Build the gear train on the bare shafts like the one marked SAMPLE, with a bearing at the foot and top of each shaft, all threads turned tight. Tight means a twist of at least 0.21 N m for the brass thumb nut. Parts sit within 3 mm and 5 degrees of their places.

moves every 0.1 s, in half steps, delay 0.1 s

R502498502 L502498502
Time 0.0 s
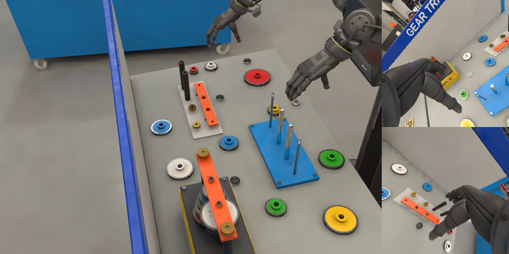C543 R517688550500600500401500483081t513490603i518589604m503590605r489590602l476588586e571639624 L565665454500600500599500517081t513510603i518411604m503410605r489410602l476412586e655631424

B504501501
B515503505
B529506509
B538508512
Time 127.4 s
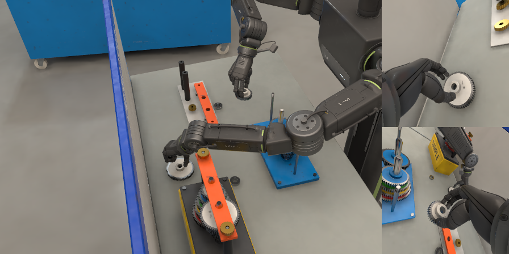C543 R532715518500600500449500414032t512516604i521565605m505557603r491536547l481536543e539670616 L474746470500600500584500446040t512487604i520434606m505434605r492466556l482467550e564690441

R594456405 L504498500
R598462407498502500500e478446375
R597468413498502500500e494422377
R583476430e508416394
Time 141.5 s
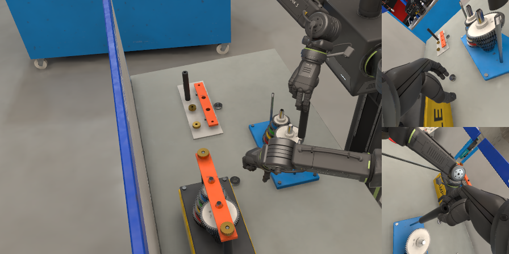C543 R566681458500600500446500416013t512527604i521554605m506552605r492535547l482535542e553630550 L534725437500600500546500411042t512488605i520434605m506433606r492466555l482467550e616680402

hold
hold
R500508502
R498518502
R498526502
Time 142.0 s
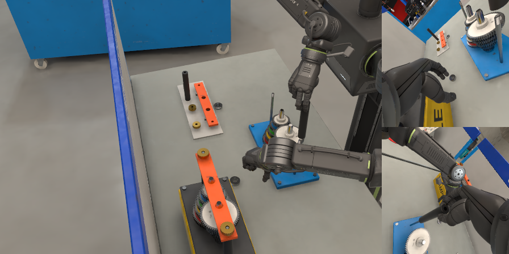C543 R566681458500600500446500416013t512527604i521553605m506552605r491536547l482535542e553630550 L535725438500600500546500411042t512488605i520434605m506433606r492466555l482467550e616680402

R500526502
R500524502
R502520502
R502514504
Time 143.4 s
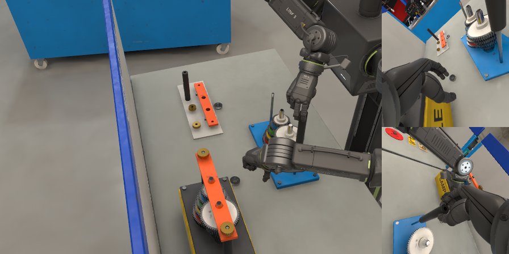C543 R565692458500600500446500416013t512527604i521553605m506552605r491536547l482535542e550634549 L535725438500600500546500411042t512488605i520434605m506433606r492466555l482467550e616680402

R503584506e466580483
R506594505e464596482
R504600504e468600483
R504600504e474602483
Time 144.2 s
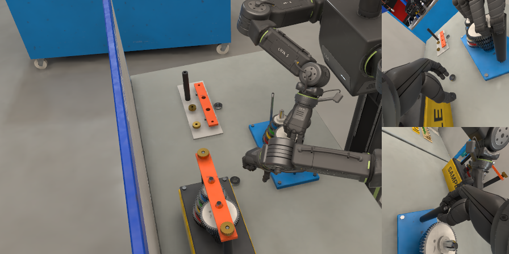C543 R565720459500600500446500416013t513527604i521553605m505551605r491536547l482535542e540663544 L534725438500600500546500411042t512488604i520434605m506433606r492466555l482467550e616680402

R502522504e496534500
hold
hold
R502502502
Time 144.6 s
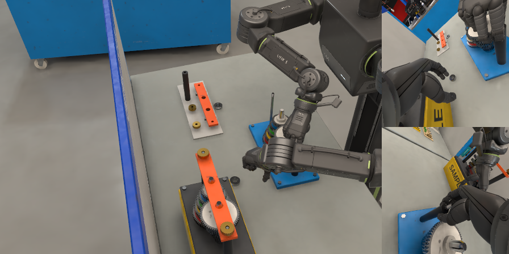C543 R565724459500600500446500416013t513527604i521553605m505551605r491536547l482535542e539670544 L535725438500600500546500411042t512488605i520434605m506433606r492466555l482467550e616680402

hold
hold
Rt501508498i499494498m500498499 L479500508500490500500
R502500502t500501500i500500501m500500501 L456506516500480500500
R502494504t500499500i500501500m500501500 L433514526500468500500
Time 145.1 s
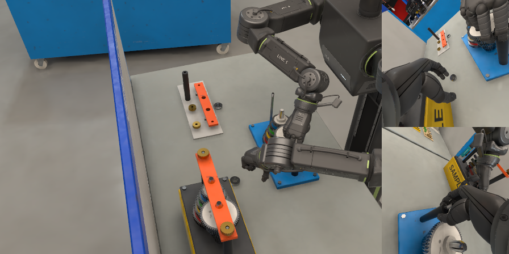C543 R566724459500600500446500416014t513526604i521554605m505551605r491536547l482535542e540670544 L533725438500600500548500412042t512488605i520434605m506433606r492466555l482467550e615680402

R502488504t500499500i500502500m500501500 L422524535500460500500
R502478502t500498499i500502499m500502499 L427538543500454500500e446506517
R502466502t500497500i500502500m500503500 L441550548500452500500
R502454502t500492500i500508500m500509500r500499503l500499503 L460562554498450502500
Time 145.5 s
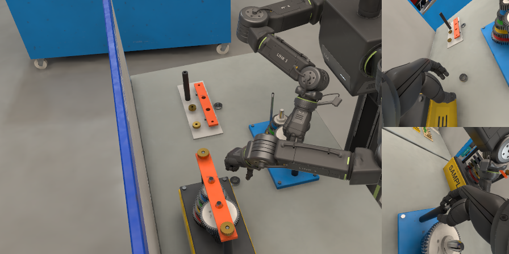C543 R565722459500600500446500416018t513524604i521556605m505553605r491536547l482535542e539669544 L521730443501600500567500426042t512488605i520434605m506433606r492466555l482467550e606681404

R503442508t500488500i499511500m500512500l500499502e503456506 L480572556500450502500
R509440533500494500500i499508500r501498504l501498504e497438528 L497572554500456502500
R516440562500488500500r500499504l500499502e489432553 L507564549500464502500
R523438593500484500500t500498500l501498503e486420581 L510546537500476502500
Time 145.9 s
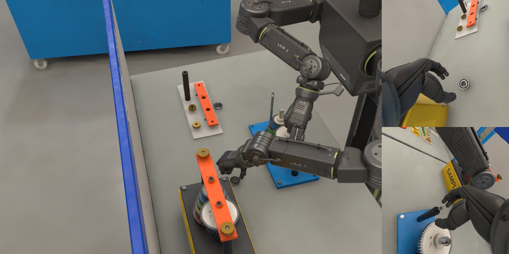C543 R566713461500600500448500415040t512513604i520566605m505565605r492534551l482534546e540663546 L517741451501600500584499446042t512488605i520434605m506433606r492466555l482467550e602683406

R525434615500480500500m501501500r500500503e486424601 L509530527500486502500
R523432629500478500500l501499502e484440619
R517436634502476498500r500500502e483460633
R502442639502474498500l500500501e485482649
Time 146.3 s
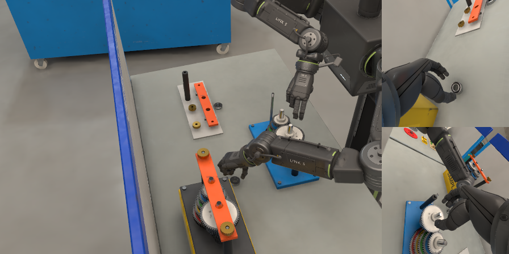C543 R570702479499600499457499410042t512512604i520567605m506566605r492534554l482532548e537651561 L518747455500600500589500453042t512488605i520434605m506433606r492466555l482467550e601686407

R488450640502474498500e492498662
R472460640502474500500l500501501e501516675
R460470641502476500500e516530680
R446482637502476500500
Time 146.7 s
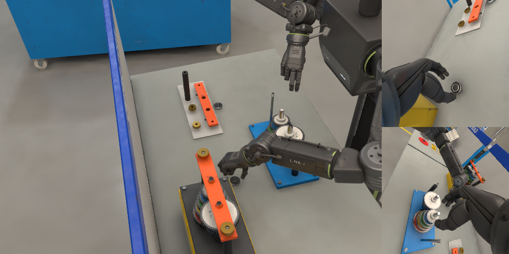C543 R567694502500600499471499404042t512512604i520567605m506566605r491534555l482532550e536649587 L518747455500600500589500454042t512488605i520434605m506433606r492466555l482467550e601686407

R435492632502476500500
R425506627502474500500
R416520620502474500500
R411538610502474500500
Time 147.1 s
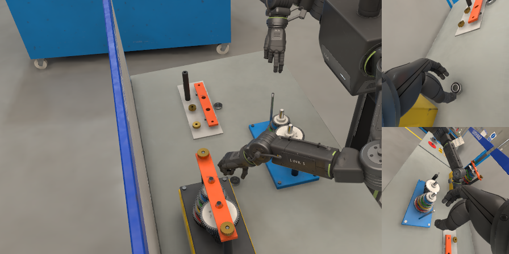C543 R556693523500600500485499401042t512512604i520567605m506566605r491534555l482533550e542658616 L518747455500600500589500454042t512488605i520434605m506433606r492466555l482467550e601686407

R406556599502474500500
R406574581502474500500
R407590565500474500500
R411604547500476500500
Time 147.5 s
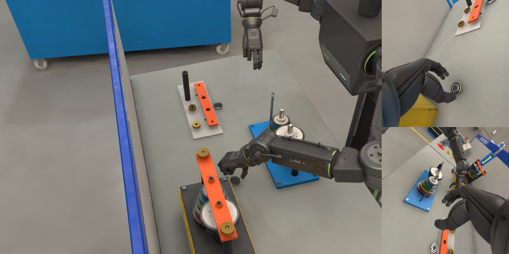C543 R540702539500600500500500400042t512512604i520567605m506566605r491534555l482533550e552670633 L518747455500600500589500454042t512488605i520434605m506433606r492466555l482467550e601686407

R414614534502476500500
R417620524502476502500
R418622520502476502500
R418622518502478502500
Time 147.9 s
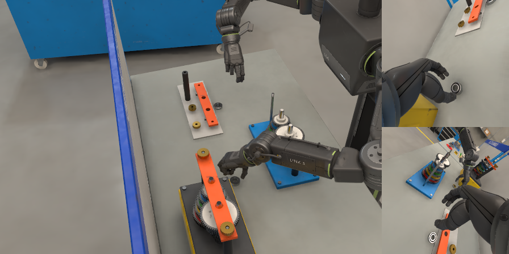C543 R526721544501600500514500401042t512512604i520567605m506566605r491534555l482533550e553679634 L518747455500600500589500454042t512488605i520434605m506433606r492466555l482467550e601686407

R420618516500478502500
R430608515500480502500e474544459
R443590512500484502500e476534461
R459564508502488502500
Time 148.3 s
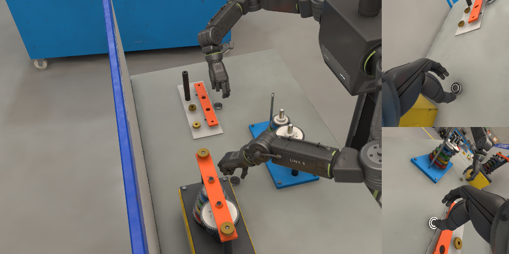C543 R513740547501600500526499403042t512512604i520567605m506566605r491534555l482533550e549688628 L518747455500600500589500454042t512488605i520434605m506433606r492466555l482467550e601686407

R476538504 L504498500
R490518501
hold
R500500500500500502500
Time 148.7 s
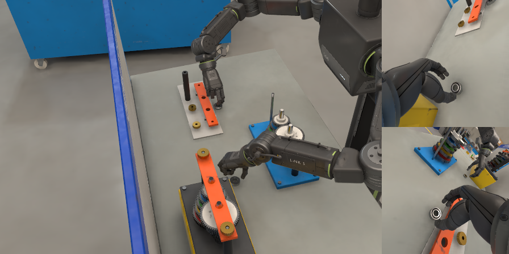C543 R508747548501600500530500405042t512512604i520567605m506566605r491534555l482533550e546691624 L518747455500600500589500454042t512488605i520434605m506433606r492466555l482467550e601686407

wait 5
R502498498 L502500500
hold
hold
hold
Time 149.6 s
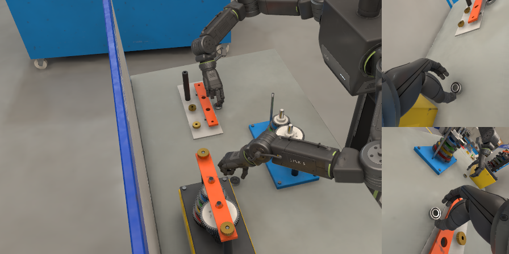C543 R508747547500600500530500405042t512512604i520567605m506566605r491534555l482533550e546691624 L518747455500600500589500454042t512488605i520434605m506433606r492466555l482467550e601686407

hold
R502518500
R502536498
R500546498
R502544500
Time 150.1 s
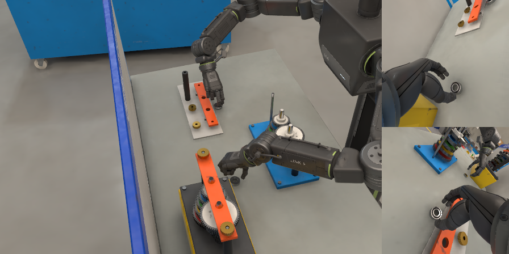C543 R508749547500600500530500405042t512512604i520567605m506566605r491534555l482533550e546692624 L518747455500600500589500454042t512488605i520434605m506433606r492466555l482467550e601686407

R502532500
R502522500
hold
hold
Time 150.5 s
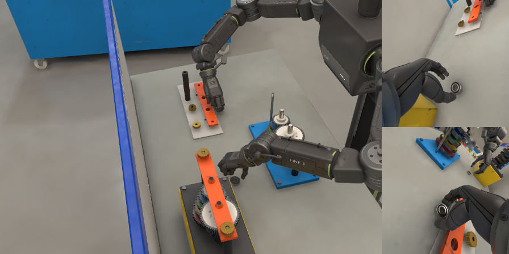C543 R508755547500600500530500405042t512512604i520567605m506566605r491534555l482533550e546695623 L518747455500600500589500454042t512488605i520434605m506433606r492466555l482467550e601686407

hold
hold
R502504502t500506500i500494500m500495500
R502502502500502500500t500511500i500489500m500489500
Rt500512500i500488500m500488500
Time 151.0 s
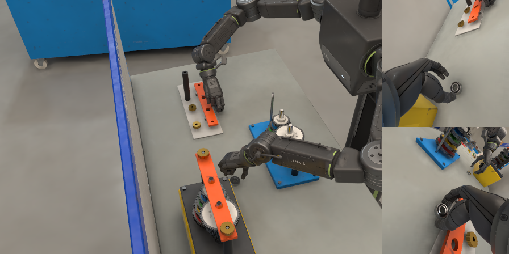C543 R508755547500600500530500405041t512513604i520566605m506565605r491534555l482533550e546695622 L518747455500600500589500454042t512488605i520434605m506433606r492466555l482467550e601686407

Rt500503500i499497500m500499500
Rt501508498i499498499m499499499r500500499l500500499
Rt502516496i499494498m499495498r500500497l501500498
R502500502t502521494i499491497m499491497
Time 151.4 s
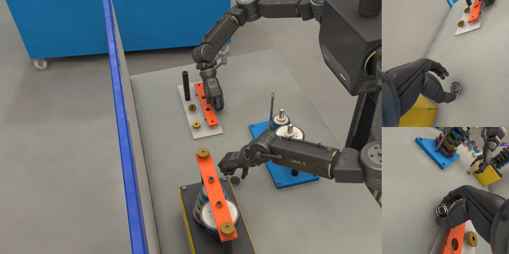C543 R508755547500600500529500404028t512518604i520559605m506559605r491534555l482533550e546695623 L518747455500600500589500454042t512488605i520434605m506433606r492466555l482467550e601686407

R502496500t502518495i499490498l501500498
R506482497t502519494i498488497m500491497r500500498l501500498
R515464487t501516496i498489498m500493498r500500498
R535444467500502500500t501512497i498491498m501495498r500500498l500500498
